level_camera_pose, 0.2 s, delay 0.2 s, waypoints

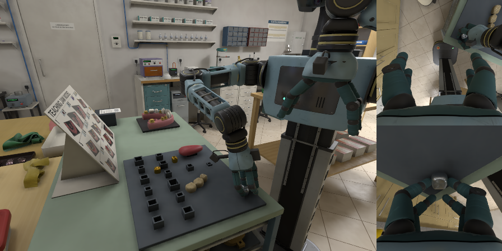R 185 389 468, 32 94 -12, 37 0 93, 26, tips 18 -20 131, 19 21 131, -19 14 129, -19 -14 129. L 277 139 391, 0 100 0, -69 0 72, 112, tips 19 66 131, 19 -66 131, -19 -66 131, -19 66 131. Base. Camera 418, 0 37 93, 100 0 0
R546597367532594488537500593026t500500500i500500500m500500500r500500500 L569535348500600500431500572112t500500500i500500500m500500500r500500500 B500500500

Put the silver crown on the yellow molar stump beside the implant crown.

R546590370532594487538500592011t500503500i500494499m500502501r500498501 B501501500
